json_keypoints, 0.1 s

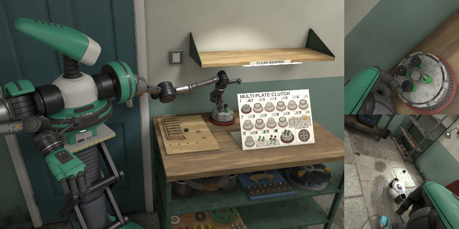R 485 -202 278, 13 2 -99, 97 21 13, 5, tips 15 32 125, 16 61 126, 7 43 74, -10 40 66, -21 39 59. L 155 812 116, 16 -13 -98, 80 -57 20, 26, tips 14 -18 124, 15 -75 125, 7 -44 74, -10 -40 66, -22 -39 60. Base. Camera 1076 -389 801, -67 59 -44, 66 75 0
{"right": {"points": [469.1, -204.7, 396.9, 473.2, -204.9, 276.3, 497.1, -199.7, 279.6], "thumb": [14.9, 32.4, 124.6], "index": [15.6, 61.1, 125.7], "middle": [6.5, 43.1, 73.6], "ring": [-10.1, 40.1, 66.1], "little": [-21.2, 39.1, 59.4]}, "left": {"points": [136.3, 826.9, 233.3, 173.6, 798.7, 120.4, 136.7, 824.7, 111.1], "thumb": [14.5, -18.2, 124.2], "index": [14.6, -74.7, 124.9], "middle": [6.6, -43.7, 74.0], "ring": [-9.7, -40.0, 65.9], "little": [-21.7, -38.9, 60.1]}, "base": [0.0, 0.0, 0.000]}

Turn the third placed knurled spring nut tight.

{"right": {"points": [469.2, -204.6, 396.9, 473.0, -204.9, 276.3, 497.3, -199.6, 279.6], "thumb": [14.8, 32.5, 124.6], "index": [16.3, 61.3, 125.8], "middle": [6.5, 43.1, 73.7], "ring": [-10.1, 40.1, 65.9], "little": [-21.0, 39.1, 59.4]}, "left": {"points": [131.8, 835.7, 231.0, 169.2, 807.6, 118.1, 132.3, 833.7, 108.8], "thumb": [14.5, -18.1, 124.2], "index": [14.8, -75.3, 125.0], "middle": [6.6, -43.6, 73.5], "ring": [-9.8, -40.4, 65.4], "little": [-21.5, -38.8, 60.1]}, "base": [0.0, 0.2, 0.000]}
